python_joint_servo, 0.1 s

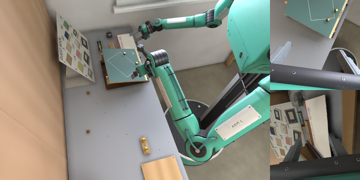R joints -7 29 6 74 103 -26 8, 563 -486 43, 88 23 -42, -40 -10 -91, 63. L joints 38 23 -55 112 45 -86 5, 514 2 258, 21 -37 -91, -87 -50 0, 110. Torso joints 854. Base. Camera 587 582 1019, -3 -53 -85, -100 0 4
right.servo_j([-0.130, 0.501, 0.100, 1.292, 1.793, -0.458, 0.135])
right.gripper.move(0.063)
left.servo_j([0.666, 0.403, -0.966, 1.952, 0.784, -1.501, 0.091])
left.gripper.move(0.110)
torso.move(0.854)
base.move(0.000, 0.000, 0.000)

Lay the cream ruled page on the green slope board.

right.servo_j([-0.121, 0.496, 0.099, 1.286, 1.793, -0.458, 0.130])
right.gripper.move(0.064)
